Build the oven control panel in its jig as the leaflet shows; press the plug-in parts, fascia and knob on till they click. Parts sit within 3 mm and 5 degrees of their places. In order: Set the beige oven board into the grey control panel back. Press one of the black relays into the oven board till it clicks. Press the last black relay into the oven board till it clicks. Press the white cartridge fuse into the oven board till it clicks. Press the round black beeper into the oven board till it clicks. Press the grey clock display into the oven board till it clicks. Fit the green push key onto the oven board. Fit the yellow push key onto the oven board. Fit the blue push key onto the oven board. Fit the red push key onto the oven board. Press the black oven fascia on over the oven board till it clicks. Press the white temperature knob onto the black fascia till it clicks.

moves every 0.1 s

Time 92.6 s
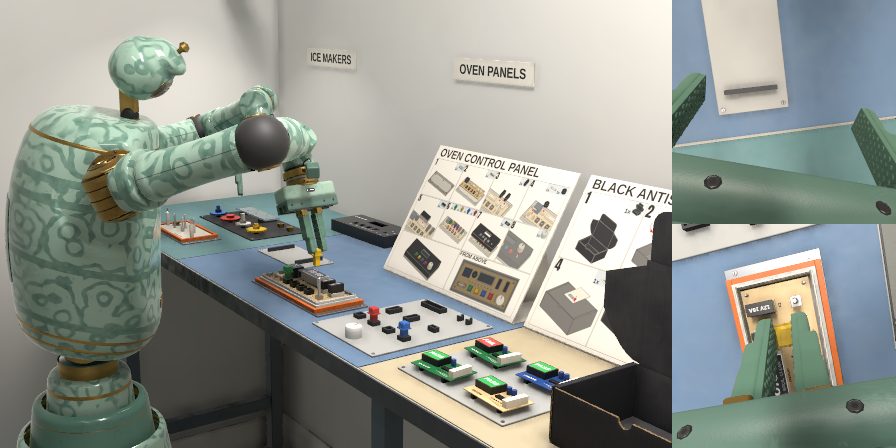C513 R490607673522591465415500448013e470546621 L459597768510591459403500477110e410571842

R471514535
R477523528
R487524516
R494519506
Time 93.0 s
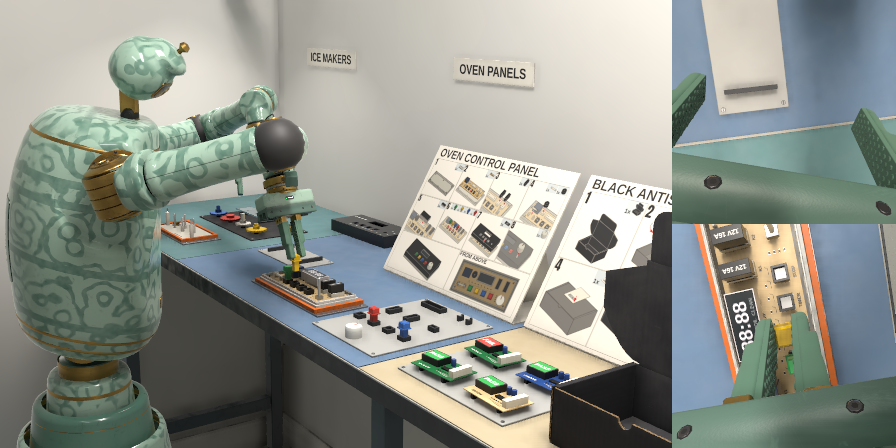C513 R482614684521591465415500448013e476550634 L459597768510591459403500477110e411572842

R498510500
hold
hold
hold
R500501500
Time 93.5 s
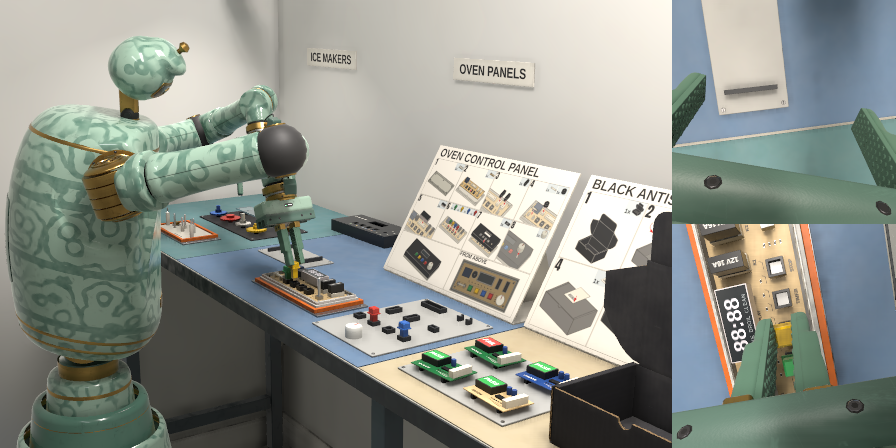C513 R481617685521592466415500448013e476552634 L459597768510591459403500477110e410572842

R500504500
R500506500
R500507500
R500507500
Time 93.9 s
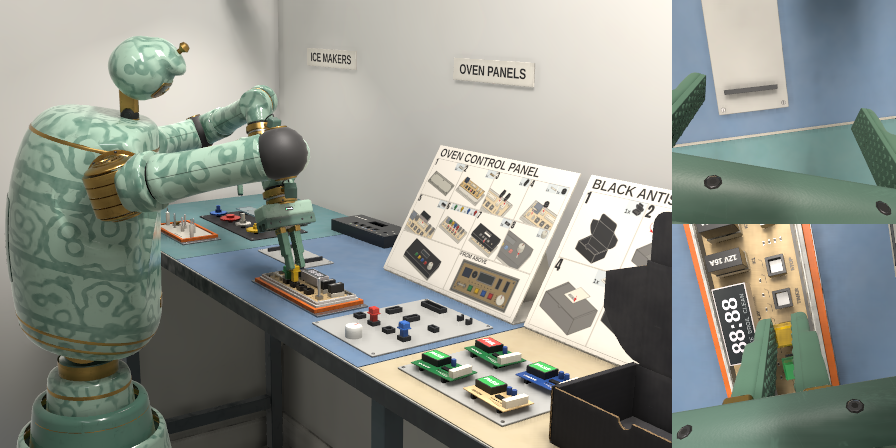C513 R481620685521592466415500448013e477553634 L459597768510591459403500477110e410572842

R500507500
hold
hold
hold
R500501500500500501510
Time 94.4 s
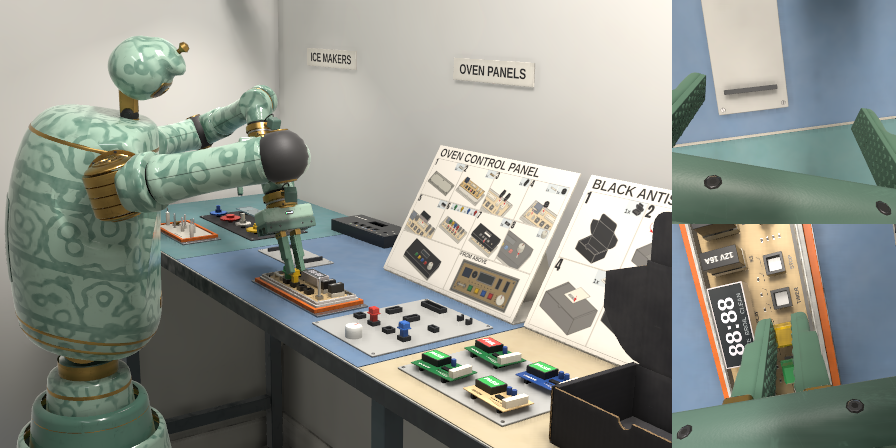C513 R481621685521591466415500448013e477554634 L459597768510591459403500477110e410572842

R499501500500500501508
R499501500500500500500
hold
R500496499
